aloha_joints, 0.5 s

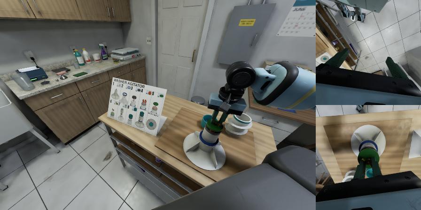R joints 113 77 -89 125 99 -99 89, 341 -361 233, 1 0 -100, 65 76 0, 18. L joints 11 123 43 127 -37 98 -126, 227 287 424, 0 0 -100, 0 100 0, 110. Torso joints 505. Base. Head -17 37. Camera 113 -25 564, 76 -24 -60, -30 -96 0
[0.198, 2.149, 0.751, 2.213, -0.652, 1.707, -2.200, 1.00, 1.966, 1.339, -1.556, 2.178, 1.730, -1.721, 1.557, 0.17, 0.505, 0.000, 0.000, 0.000, -0.301, 0.649]

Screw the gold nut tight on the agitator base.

[0.198, 2.148, 0.751, 2.214, -0.653, 1.707, -2.200, 1.00, 1.994, 1.342, -1.591, 2.179, 1.732, -1.709, 2.425, 0.30, 0.505, 0.000, 0.000, 0.000, -0.300, 0.649]
